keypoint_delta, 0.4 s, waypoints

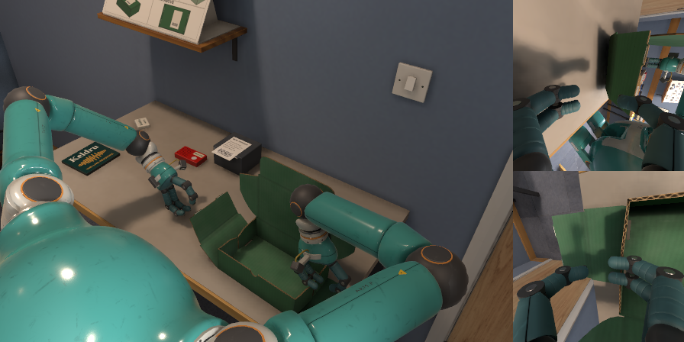R 173 808 623, 24 95 -18, -74 31 60, 25, tips 0 -22 129, 12 20 131, -12 20 131. L -163 801 876, 65 55 -52, 43 -83 -35, 48, tips 0 33 129, 12 -32 131, -12 -32 131. Base. Camera 871, 1 61 79, 100 -2 0

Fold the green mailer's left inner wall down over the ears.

R500511501508494490497501499t500500500i500508505m500507504 L527522477500499499505493494t500499501i500501500m500501500 B500500500
